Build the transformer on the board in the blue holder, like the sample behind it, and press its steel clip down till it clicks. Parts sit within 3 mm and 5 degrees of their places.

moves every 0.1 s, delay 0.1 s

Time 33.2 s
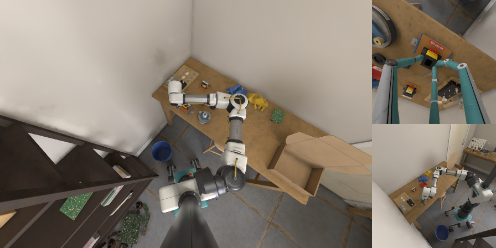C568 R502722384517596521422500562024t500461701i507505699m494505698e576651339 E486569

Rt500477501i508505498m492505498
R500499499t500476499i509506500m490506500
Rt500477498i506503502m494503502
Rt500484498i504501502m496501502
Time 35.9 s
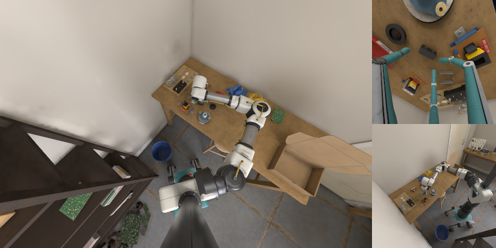C568 R530723393506597522404500528069t500421700i519511699m481511700e603652328 E486569

hold
hold
Ri499500500
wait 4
R499507498
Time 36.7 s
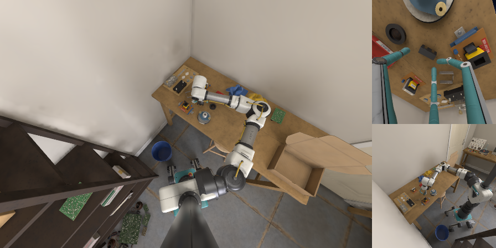C568 R530723393506597522404500528060t500421700i513508699m486508700e603652328 E486569

R499514497
R499521496
R499521497
R500518498500499500500
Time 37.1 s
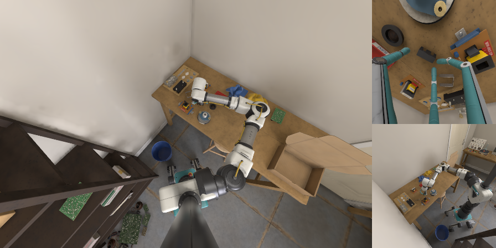C568 R530729392506597521404500528060t500421700i513508699m486508700e604654328 E486569

R500513499
R500509499
R499505499
hold
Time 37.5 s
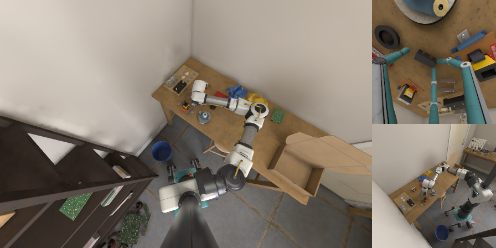C568 R530733392506598521404500527060t500421700i513508699m486508700e604656327 E486569

hold
hold
Rt500512500i492496500m508495500
Rt500523502
Rt500522502
